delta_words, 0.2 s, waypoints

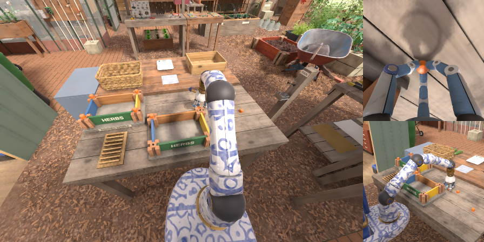R 125 617 648, -8 99 9, 90 3 44, 17, tips 0 -17 146, 13 7 146, -15 9 146. Base. Camera 642, 0 77 64, 100 0 0

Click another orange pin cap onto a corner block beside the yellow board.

R up 29 near 1 tipaway 0 close 15t500522488i474486481m528484480 B500500500
